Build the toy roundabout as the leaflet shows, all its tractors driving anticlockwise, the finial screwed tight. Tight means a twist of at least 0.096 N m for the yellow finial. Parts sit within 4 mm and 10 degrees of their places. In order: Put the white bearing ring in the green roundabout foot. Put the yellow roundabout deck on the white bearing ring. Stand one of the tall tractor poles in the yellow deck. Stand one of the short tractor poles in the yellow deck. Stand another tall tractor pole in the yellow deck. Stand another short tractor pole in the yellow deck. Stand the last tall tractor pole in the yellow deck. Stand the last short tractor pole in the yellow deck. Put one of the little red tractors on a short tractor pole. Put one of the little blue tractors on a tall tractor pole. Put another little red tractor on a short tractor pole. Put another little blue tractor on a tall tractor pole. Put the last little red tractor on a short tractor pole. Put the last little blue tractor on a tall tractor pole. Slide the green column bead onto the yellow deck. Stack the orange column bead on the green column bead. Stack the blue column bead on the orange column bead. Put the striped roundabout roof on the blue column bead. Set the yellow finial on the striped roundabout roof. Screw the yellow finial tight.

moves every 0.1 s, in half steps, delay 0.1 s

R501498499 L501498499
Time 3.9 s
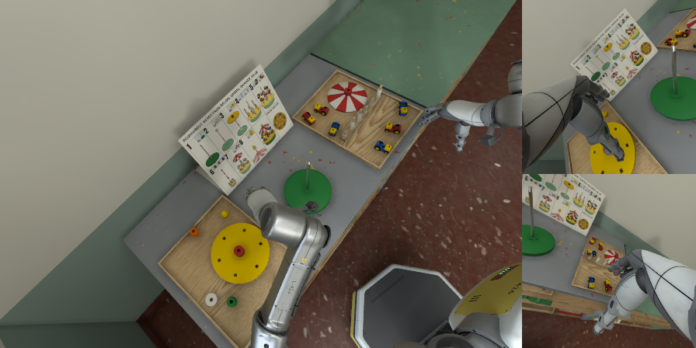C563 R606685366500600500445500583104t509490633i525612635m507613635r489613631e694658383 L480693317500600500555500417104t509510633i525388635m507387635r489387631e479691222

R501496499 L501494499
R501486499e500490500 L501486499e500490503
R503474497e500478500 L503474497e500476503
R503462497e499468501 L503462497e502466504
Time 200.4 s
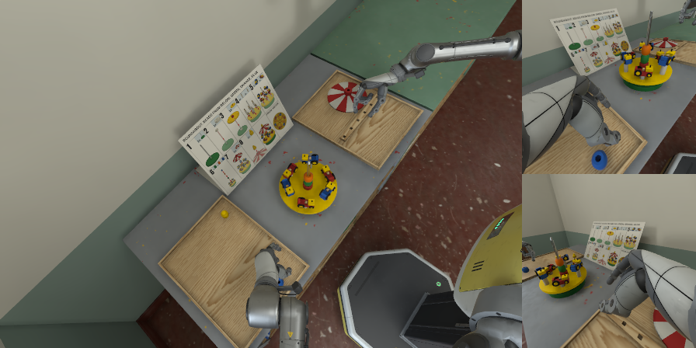C563 R564710412469575442405482527021t514524634i517577635m507547580r489543571e681650406 L486731284540590519540501408035t513485634i516414636m507453580r489456572e493652171

L475538440500520500500
L487530468500510500500
L497520488
L500506496498502501500
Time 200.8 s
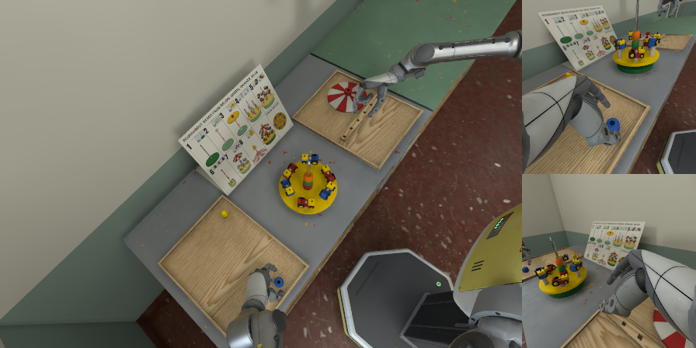C563 R564710412469575442405482527021t514524634i517577635m507547580r489543571e681650406 L482738274542590515529502404035t513485634i516414636m507453580r489456572e492649172

hold
hold
hold
hold
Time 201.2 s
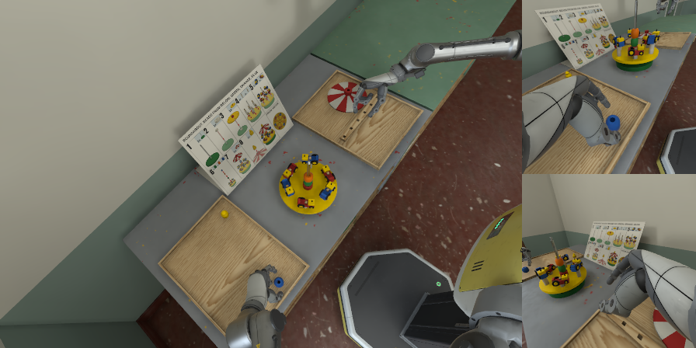C563 R564710412469575442405482527021t514524634i517577635m507547580r489543571e681650406 L481739273541590514528502404035t513485634i516414636m507453580r489456572e492648172

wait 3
L503500501
hold
L502498499
hold
L502506499t500498500i500503500
L502520499t501496500i500505500
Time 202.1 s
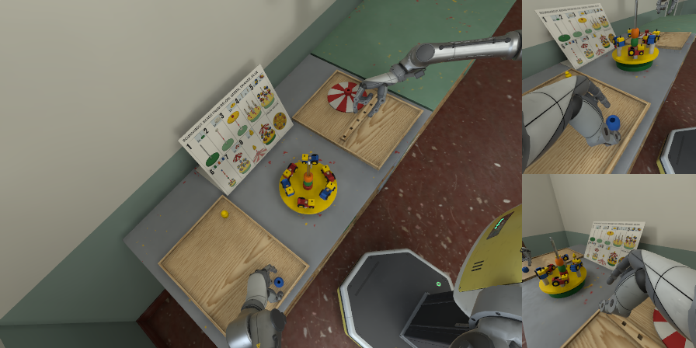C563 R564710412469575442405482527021t514524634i517577635m507547580r489543571e681650406 L481739274541590514528502404035t513485634i516415636m507453580r489456572e492649172

L502530499i500506500
L502532499t501496500i500506500
L502526499t501497500i500506500
Lt501497500i500506500
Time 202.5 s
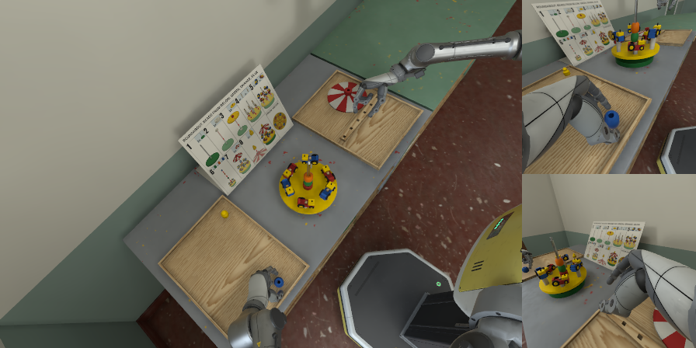C563 R564710412469575442405482527021t514524634i517577635m507547580r489543571e681650406 L482745274542590514528502404027t514480634i516421636m507453580r489456572e492654173

L502502499500498500500t501496500i500507500
Lt501496500i500507500
Lt501496500i500507499
Lt500496500i500507499
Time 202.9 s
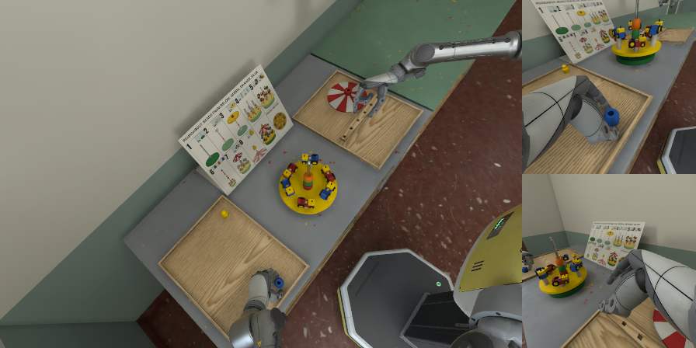C563 R564710412469575442405482527021t514524634i517577635m507547580r489543571e681650406 L482746274542590514529501404019t514476634i517429636m507453580r489456572e493654173

Lt500498500i500504499
Lt500493498i501508498m500500498r500500498
Lt501487497i502513496m500500496r500500497
Lt501485497i502514496r500500497
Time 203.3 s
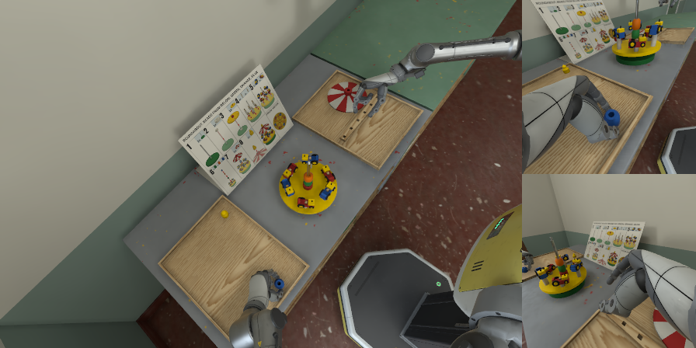C563 R564710412469575442405482527021t514524634i517577635m507547580r489543571e681650406 L482746274542590514529501404018t514476634i516431636m507453580r489456571e493654173

L502492499t501485497i502514496m500500497r500500497
L503478501t501485497m500500497r500500497
L508458516t501485497m500500497r500500497
L516442542t501485497m500500497r500500497
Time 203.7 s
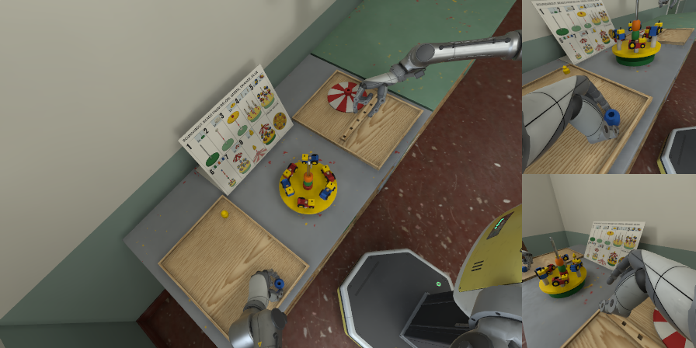C563 R564710412469575442405482527021t514524634i517577635m507547580r489543571e681650406 L482743274542590514529501404017t514475634i516432635m507452575r489456567e492652173

L524434563t501485497m500500497r500499497
L530434576t501485497m500500497r500499497
L534436582t501485497m500500497r500499497
L534436582t501485497m500500497
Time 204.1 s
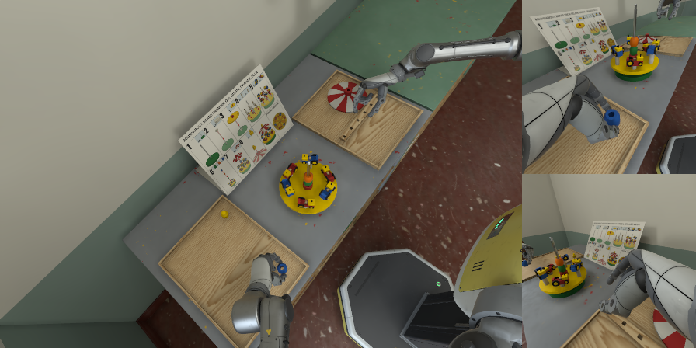C563 R564710412469575442405482527021t514524634i517577635m507547580r489543571e681650406 L487730288541590513529501404017t514475634i516432635m507452571r489455563e489653178

L533436581t501485497m500499497r500499498
L534436582t501485497
L534438582502502499500t500485497r499498499
L532438583t500485497
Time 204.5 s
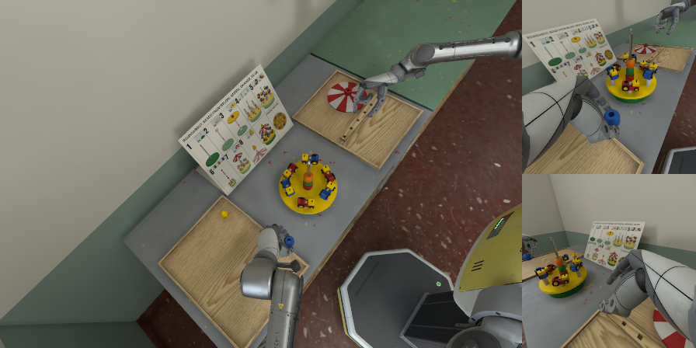C563 R564710412469575442405482527021t514524634i517577635m507547580r489543571e681650406 L493716306542590513528501404017t514475634i516432635m507451568r489454561e484658190

L531436582t500485497
L533436581t500485497
L533436581t500485497
L533436581t500485497
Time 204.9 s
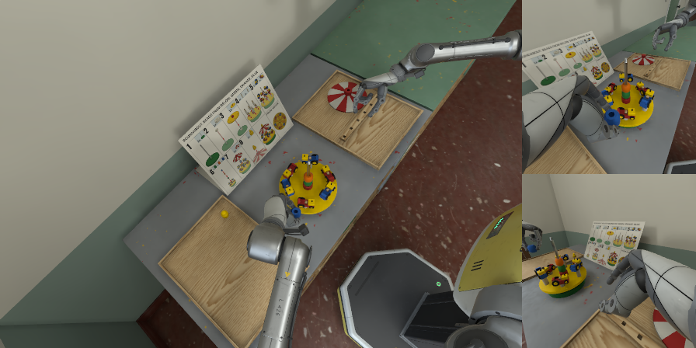C563 R564710412469575442405482527021t514524634i517577635m507547580r489543571e681650406 L500703325542590513528501404017t514475634i516432635m507451568r488453560e479662207

L531436582t500485497
L531438582t500485496
L532438579t500485496
L531442577t500485496
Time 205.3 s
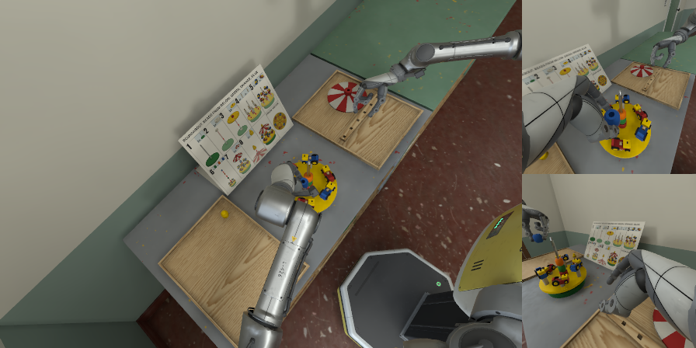C563 R564710412469575442405482527021t514524634i517577635m507547580r489543571e681650406 L505691341542590513528501404017t514475634i516432635m507451568r488453560e476661222

L528458565501500502500t500485497
L518490541t500485497
L508508516t500485497
L501508502t500485497
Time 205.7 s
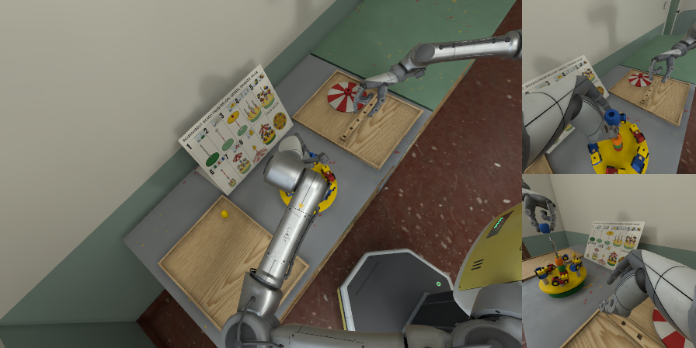C563 R565710413469575442405482527021t514524634i517577635m507547580r489543571e682650406 L511684355542590513528501404017t514474634i516432635m507451568r488453560e476660239

Lt500485497
Lt500485497
Lt500485497
Lt500485497
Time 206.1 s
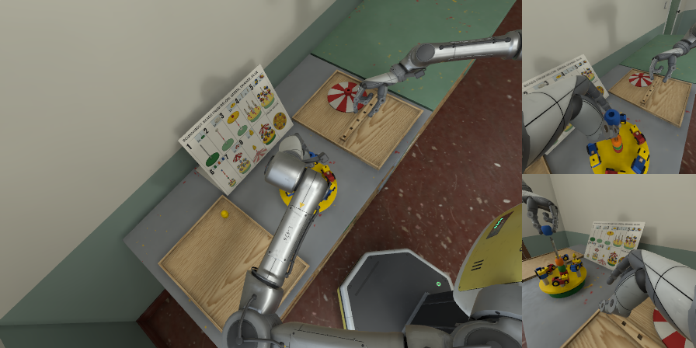C563 R565710412469575442405482527021t514524634i517577635m507547580r489543571e682650406 L511685356542590513528502404017t514474634i516432635m507451568r488453560e476660239

Lt500485496
Lt500485496
Lt500485496
Lt500485497
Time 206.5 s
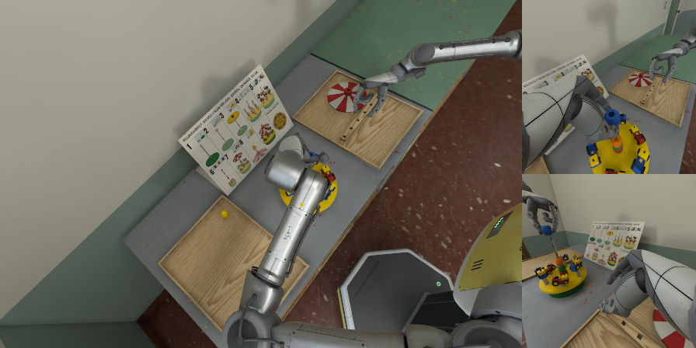C563 R565710412469575442405482527021t514524634i517577635m507547580r489543571e682650406 L511685356542590513528502404017t514474634i516432635m507451568r488453560e476661239

L501500497499500498500t500485497
L497506499496500498500t500485497
L497512502t500485497
L497518499497500499500t500485497
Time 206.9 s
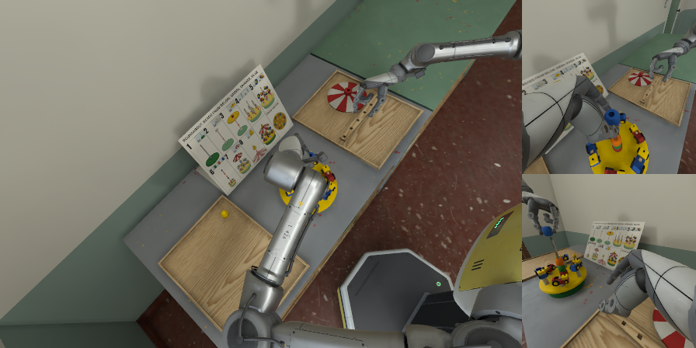C563 R565710412469575442405482527021t514524634i517577635m507547580r489543571e682650406 L511687356543590512528500404017t514474634i516432635m507451568r488453560e476661240

L501522497t500485497
L501526497t500485496
L501536497t500485496
L501554497t499485496
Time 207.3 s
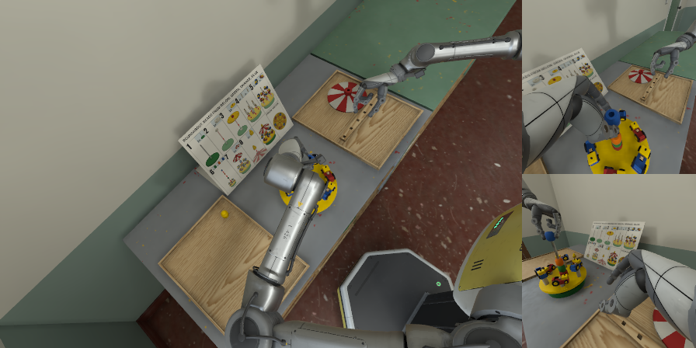C563 R565710412469575442405482527021t514524634i517577635m507547580r489543571e682650406 L511693356543590511527499404017t514474634i516432635m507451568r488453560e477664240

L500568496t499485497
L500572496t499485497
L501562497t499485497
L502540496t499485497
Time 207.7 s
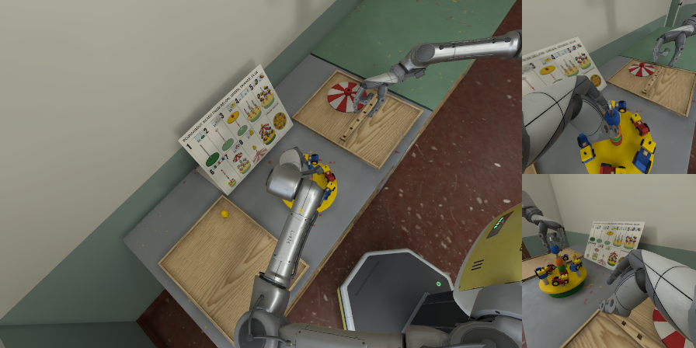C563 R565710412469575442405482527021t514524634i517577635m507547580r489543571e682650406 L510706356543590511527498404017t514474634i516432635m507451568r488453560e480670239

L500522496t499485496
Lt499485496
Lt499485496
Lt499485497
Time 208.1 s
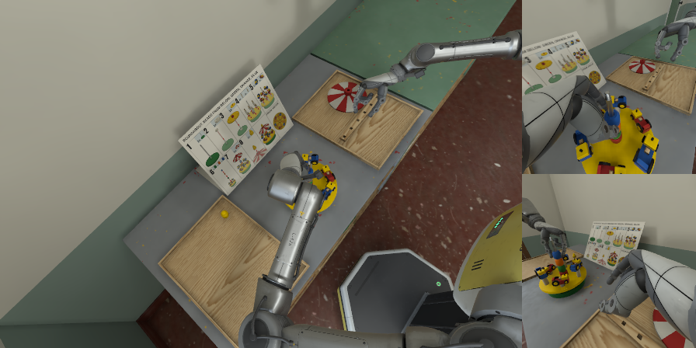C563 R565710412469575442405482527021t514524634i517577635m507547580r489543571e682650406 L510710356543590511528499404017t514474634i516432635m507451568r488453560e481674238

Lt499485497
Lt499485497
Lt499485497
Lt499485496
Lt499485496
Lt499485496
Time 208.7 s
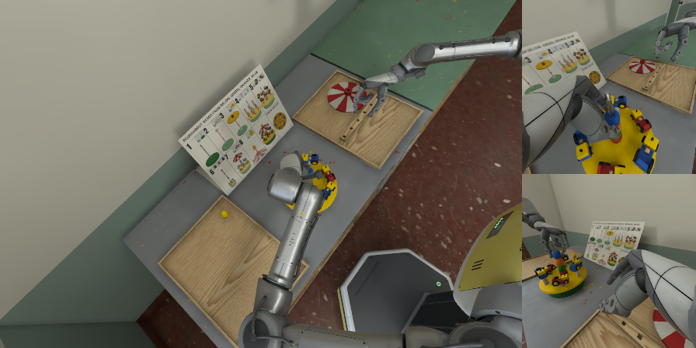C563 R565710412469575442405482527021t514524634i517577635m507547580r489543571e682650406 L510710356543590511528499404017t514474634i516432635m507451568r488453560e481674238

Lt499485497
Lt499485497
Rt500498500i500501500 Lt499487497i502512496
R500500507503500498500t499495500i499505500 Lt500495499i501505499
R499506522509500495500t499492500i500508500 Lt500500499i500499500
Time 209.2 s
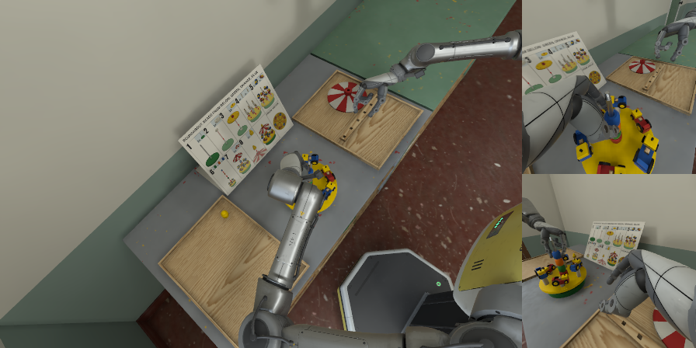C563 R565710413469576442405482527022t514524634i517578635m507547580r489543571e681650406 L510710356543590511528499404017t514475634i516432635m507451568r488453560e481674238

R498514543518498491500 Lt500501500
R498522567525498487500i500504500
R497526579529498487500 Lt500501500i500499500
R495528585533498485500 L500496496t500502500i500498500
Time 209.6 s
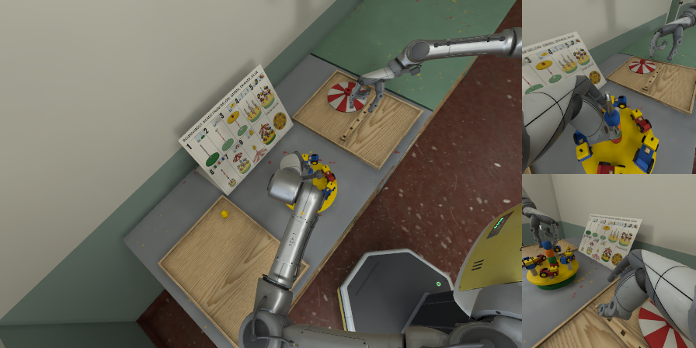C563 R564713422474583451404485524033t513517634i517585635m507547580r489543571e677650407 L510710356543590511528499404020t514476634i516430636m507451568r488453560e481674238

R497528586536498485500e451502516 L489490493t499506500i500493500m500500502r500501502
R498530585536498485500e450504514 L472484489t499507500i500489500m500502504r501503506
R497530586536498485500e449506512 L449478475502498499500t499504500m500501506r501503507
R497530586536498485500 L432474457505498497500t500501500m500500506r501502507
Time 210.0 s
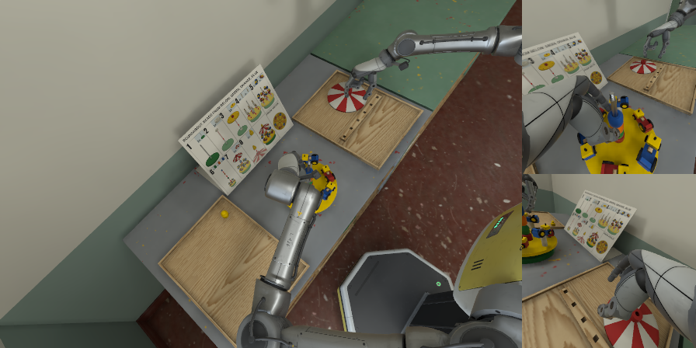C563 R564722445486595474402490519034t513516634i516585635m507547580r489543571e666651411 L506708355543590511528499404029t513482634i516421636m507452571r489455564e480670235

R496530582534500486500 L426482433509496495500t500498500m500500507r500501505e484464423
R497534577532500487500 L431494411510496494500m500500506e492468402
R498534555524498490500 L437504400511496491500t500498500r500500502
R500528531516500495500 L439506399511494491500
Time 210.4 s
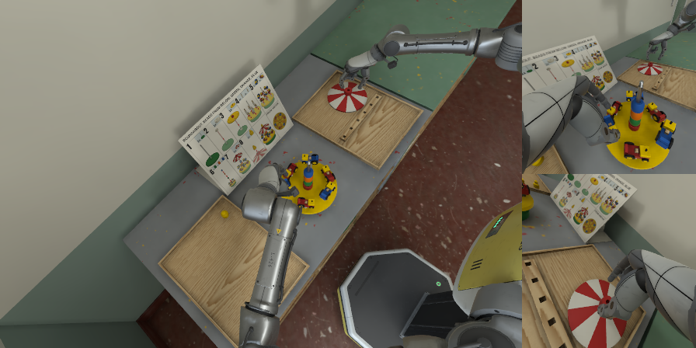C563 R563730463495600495401496516034t513516634i516585635m507547580r489543571e656654412 L491706340545587518530504405030t513481634i516418636m507453579r489457570e478664214

R500518512 L437508400511494491500
R501506502504500500500 L438508402512494493500
L438506402512494493500
L438506402511496491500
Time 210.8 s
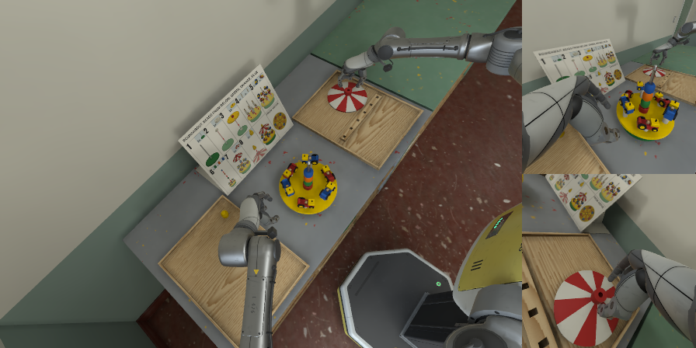C563 R563733466496600500401496515034t513516634i516585635m507547580r489543571e654656411 L478707319549583528535511407029t514480634i516418636m507452580r490457571e482657193

L439508404511496491500
L444508408511496491500
L455506427507496493500
L470506450505498497500
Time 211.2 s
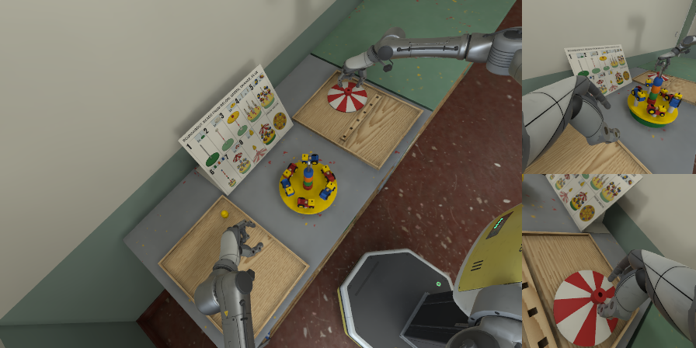C563 R563733466496600500401496515034t513516634i516585635m507547580r489543571e654656411 L465709299552577537540516410029t514480634i516418636m507452580r490457571e488656181

L487504475503500498500
L498500492
hold
hold
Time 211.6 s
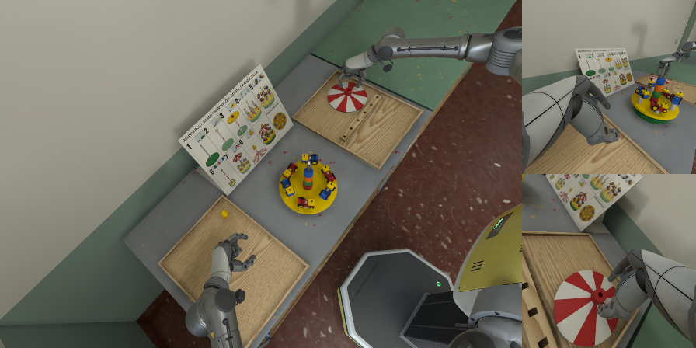C563 R563733466496600500401496515034t513516634i516585635m507547580r489543571e654656411 L462709295553575539540518410029t514480634i516418636m507452580r490457571e489657179

hold
R503498498
hold
L504500500
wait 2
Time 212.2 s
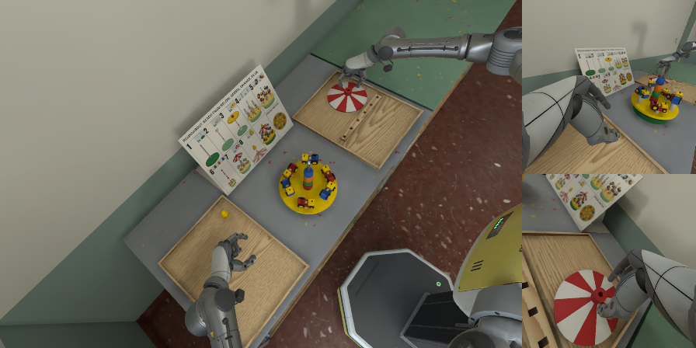C563 R563733466496600500401496515034t513516634i516585635m507547580r489543571e654656411 L463709295553575539540518410029t514480634i516418636m507452580r490457571e489657179

hold
R501512497t501504500i500497500
R501526497t501506500i500495500
R501534497i500495500
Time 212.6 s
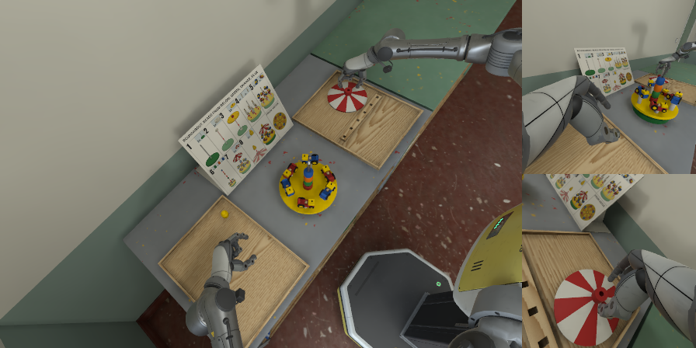C563 R563736466497600500401496515029t513520634i516583635m507547580r489543571e653658411 L463709295553575539540518410029t514480634i516418636m507452580r490457571e489657179

R500530500t501504500i500495500
R502516499t501503500i500495500
R501504497t501503500i500495500
Rt501503500i500495500
